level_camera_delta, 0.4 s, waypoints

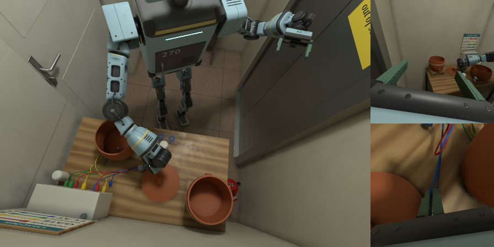R -153 1068 160, -54 84 -7, -58 -31 75, 4. L 525 619 601, -40 7 -91, -89 19 41, 110. Base. Camera 1103, 7 93 37, 100 -7 0

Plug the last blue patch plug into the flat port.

R498499499500500499512 L500500500
